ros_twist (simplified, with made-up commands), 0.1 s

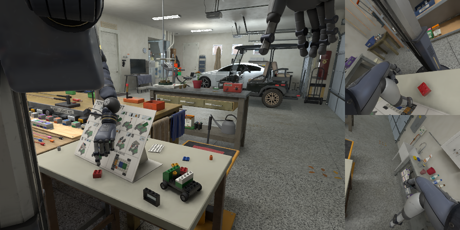R 442 -315 485, 0 0 -100, 100 0 0, 96, tips 15 -12 123, 21 106 124, 4 106 125, -13 107 122, -28 104 102. L 125 184 90, -2 -8 -100, 40 91 -8, 49, tips 15 -3 124, 15 -91 125, 7 -43 74, -10 -40 66, -22 -39 60. Base. Camera 83 -595 458, 39 89 -25, 92 -40 1

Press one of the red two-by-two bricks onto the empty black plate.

right_twist: {linear: {x: 0.000, y: 0.000, z: 0.000}, angular: {x: 0.00, y: 0.00, z: 0.00}}
right_gripper: {position: 0.096}
right_thumb: {thumb_x: 0.000, thumb_y: 0.000, thumb_z: 0.000}
right_index: {index_x: 0.000, index_y: 0.000, index_z: 0.000}
right_middle: {middle_x: 0.000, middle_y: 0.000, middle_z: 0.000}
right_ring: {ring_x: 0.000, ring_y: 0.000, ring_z: 0.000}
right_little: {little_x: 0.000, little_y: 0.000, little_z: 0.000}
left_twist: {linear: {x: -0.062, y: 0.064, z: -0.127}, angular: {x: 0.25, y: -0.07, z: 0.53}}
left_gripper: {position: 0.048}
left_thumb: {thumb_x: 0.000, thumb_y: 0.000, thumb_z: 0.000}
left_index: {index_x: 0.000, index_y: 0.000, index_z: 0.000}
left_middle: {middle_x: 0.000, middle_y: 0.000, middle_z: 0.000}
left_ring: {ring_x: 0.000, ring_y: 0.000, ring_z: 0.000}
left_little: {little_x: 0.000, little_y: 0.000, little_z: 0.000}
cmd_vel: {linear: {x: 0.000, y: 0.000}, angular: {z: 0.00}}
